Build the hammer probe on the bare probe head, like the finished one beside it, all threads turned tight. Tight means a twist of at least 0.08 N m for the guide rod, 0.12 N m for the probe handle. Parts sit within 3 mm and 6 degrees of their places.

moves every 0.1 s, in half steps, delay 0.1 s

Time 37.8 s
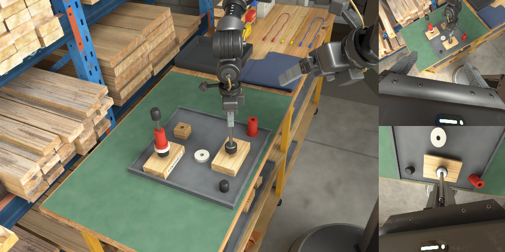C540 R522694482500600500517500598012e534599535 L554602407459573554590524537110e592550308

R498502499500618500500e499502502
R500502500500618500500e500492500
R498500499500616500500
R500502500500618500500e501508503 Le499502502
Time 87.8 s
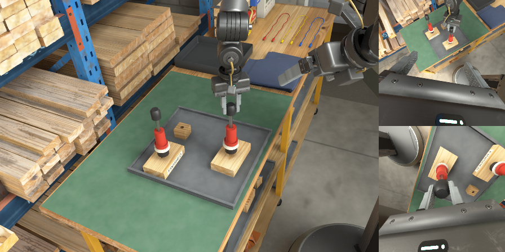C540 R522680481500600500401500483033e536580532 L554602407459573554590524537110e591550308

R498504496
hold
R497504493
R496504495
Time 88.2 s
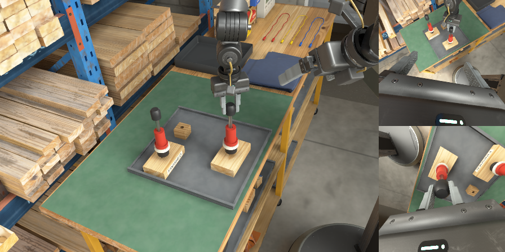C540 R521681481500600500401500483033e536581532 L554602408459573554590524537110e591550308

R495504497
hold
R494504499
R494504501
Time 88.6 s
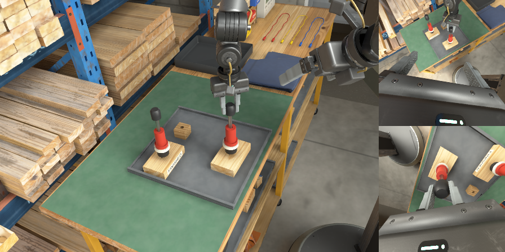C540 R521680481500600500401500483033e536581532 L554602407459573554590524537110e591550308

R495504504
hold
R496504502
R498504503
hold
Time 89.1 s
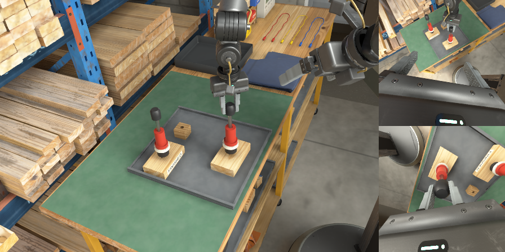C540 R521680482501600500402500483033e536581533 L554602407459573554590524537110e591550308

R500506504
R501504506
R503504507
R504504505
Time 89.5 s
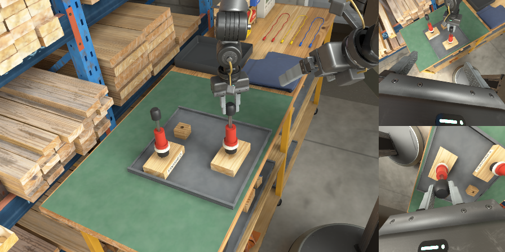C540 R521681482500600499402500483033e536581533 L554602407459573554590524537110e591550308

R504506505
R507506504
hold
R508504503
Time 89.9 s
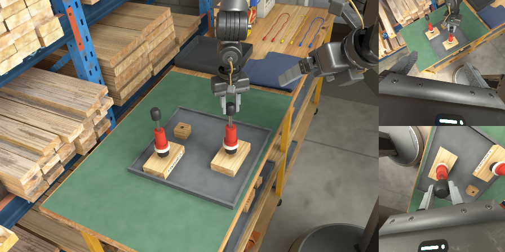C540 R521680482500600499401499483033e536581533 L554602407459573554590524537110e591550308

R506504501
R504506500
R503506502
R503504502
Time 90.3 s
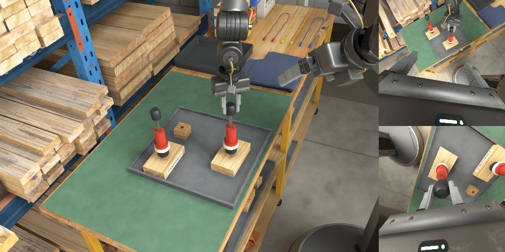C540 R522680481499600500401499483033e536581533 L554602407459573554590524537110e591550308

hold
hold
R502506501501504498500
hold
R504504500500500500500
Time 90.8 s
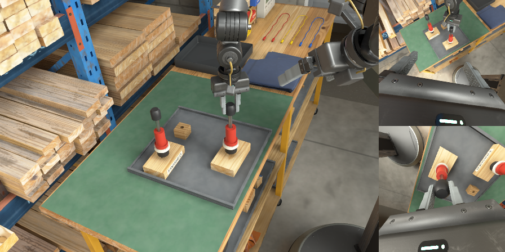C540 R521681482500600500401500484033e536581533 L554602407459573554590524537110e591550308

R503504502500494500500
R502504501501492498500
R503504499501498498500
R504504500500506500500
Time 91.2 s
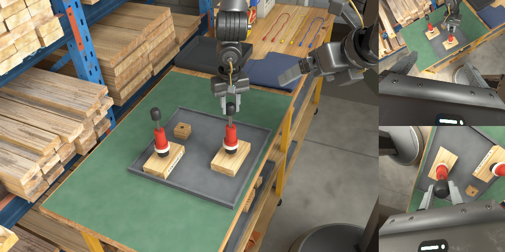C540 R521681482500600500402500481033e536581533 L554602407459573554590524537110e591550308

R503504502500508500500
R503506499501502498500
R503504499501494498500
R504504500500492500500
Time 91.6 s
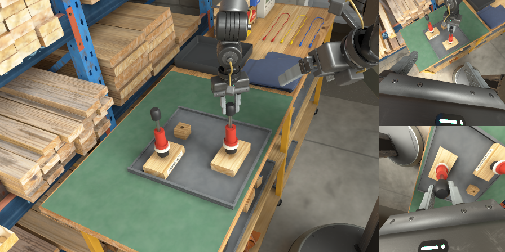C540 R521681481500600500401500484033e536581533 L554602407459573554590524537110e591550308

R503504499500498500500
R504504498501504498500
R501504498501506498500
hold
